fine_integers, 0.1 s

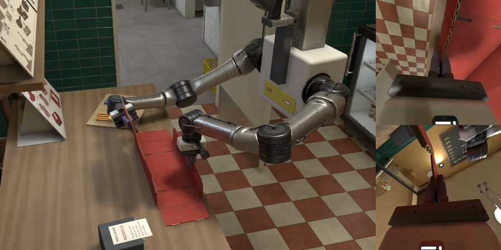R 667 -141 141, -1 100 5, -96 -2 28, 2. L 518 80 60, 1 0 -100, 99 -16 1, 3. Base. Camera 1130 1275 1022, -38 -77 -51, -90 44 2
66685,-14081,14113,-10408,13721,14450,234,51755,7996,6047,23884,20266,142,255,0,0,0

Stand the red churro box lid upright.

67620,-14149,13899,-9749,14279,13224,4234,51878,7956,5792,23936,20299,-46,0,-1,-10,1
